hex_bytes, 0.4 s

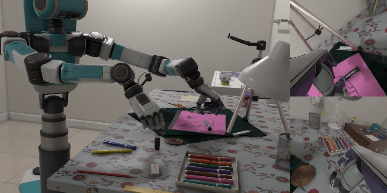R 54 345 1018, 29 94 17, 51 0 -86, 25, tips 15 17 122, 15 78 123, 6 37 87, -9 31 78, -18 32 70. L 278 359 1259, 0 100 0, -100 0 6, 20, tips 17 -20 105, 17 -75 105, 6 -36 87, -8 -31 78, -18 -33 70. Camera 1167, 1 22 97, 100 -4 0

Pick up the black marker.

7ED7FF81E800800800CB580784C7F78057AC7FF80080080080080080080080080080380583280C8057F1D548007CF7F4802835800800800800800800800800800800
